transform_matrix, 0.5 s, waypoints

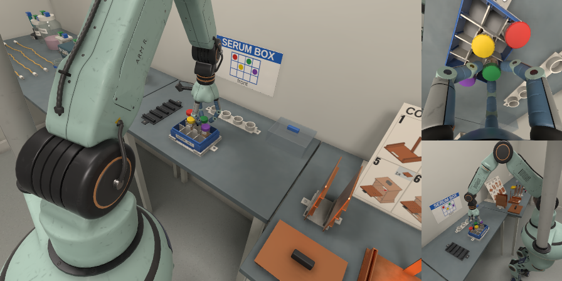R 416 229 86, -2 1 -100, 99 17 -2, 34, tips 0 -25 147, 22 13 147, -22 12 147. Base. Camera -40 -302 601, 51 55 -67, 75 -66 3
matrix: -0.169 0.985 -0.021 0.416 0.985 0.169 0.013 0.229 0.017 -0.018 -1.000 0.086; gripper: 0.034; thumb: 0.000 -0.025 0.147; index: 0.022 0.013 0.147; middle: -0.022 0.012 0.147
base: 0.000 0.000 0.000

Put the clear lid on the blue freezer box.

matrix: -0.169 0.985 -0.021 0.421 0.985 0.169 0.013 0.223 0.017 -0.018 -1.000 0.135; gripper: 0.042; thumb: 0.000 -0.028 0.147; index: 0.024 0.014 0.147; middle: -0.024 0.014 0.147
